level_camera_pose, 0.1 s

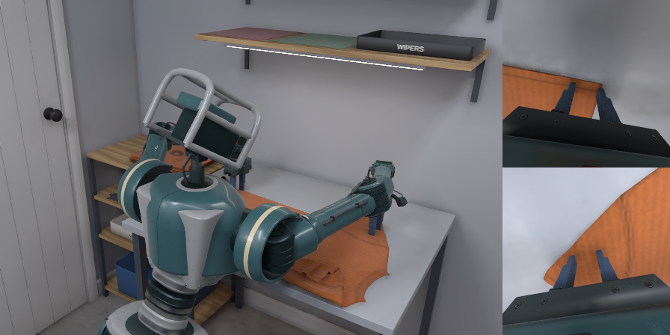R 426 787 1390, 0 100 -1, -63 -1 -77, 37. L -37 787 1681, 0 100 0, 63 0 77, 39. Base. Camera 1601, 1 38 92, 100 -2 0
R607697598500600499437499423037 L491697670500600500563500577039 B500500500

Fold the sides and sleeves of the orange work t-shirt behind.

R606698597500600499437499423034 L490698670500600500563500577037
